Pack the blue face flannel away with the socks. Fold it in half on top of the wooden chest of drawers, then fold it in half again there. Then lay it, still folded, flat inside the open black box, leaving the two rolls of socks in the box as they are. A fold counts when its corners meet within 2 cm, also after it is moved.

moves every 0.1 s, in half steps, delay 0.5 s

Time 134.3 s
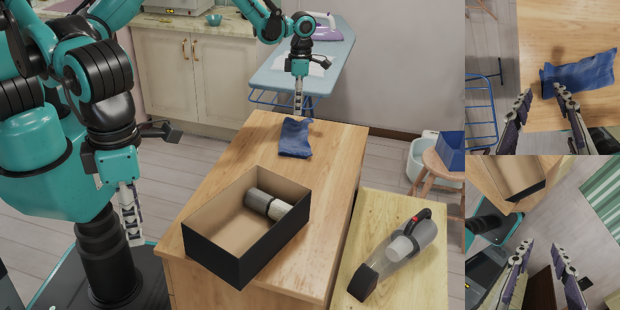C535 R456617364500600500522500402039e391508431 L546665543498599489485489402046e468540539

L482492491509576485500
L479492491511578483500
L479494491511580483500
L479494491511580483500
L482496491511582486500
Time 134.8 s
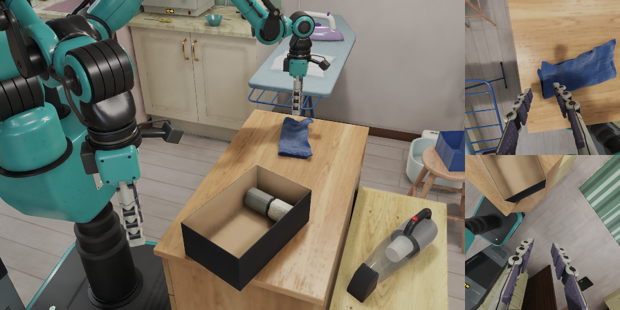C535 R456617364500600500522500402039e391508431 L545665542500600491471492405046e467539538

L482498491511582486500
L480504490511582486497
L479508491510580487500
L479512491511580489500
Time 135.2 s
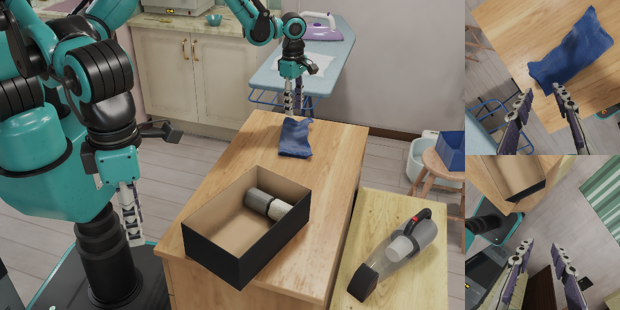C535 R456617364500600500522500402039e391508431 L542664541506600496433501426043e464535536

L482518491512576491500
L485526493510562493500
L489534494506546495500
L494540498
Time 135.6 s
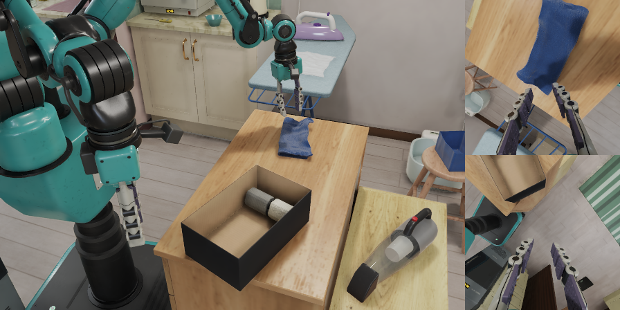C535 R456617364500600500522500402039e391508431 L539665539513599497407512465041e461532535

L496540499501512498500
L497528500
hold
hold
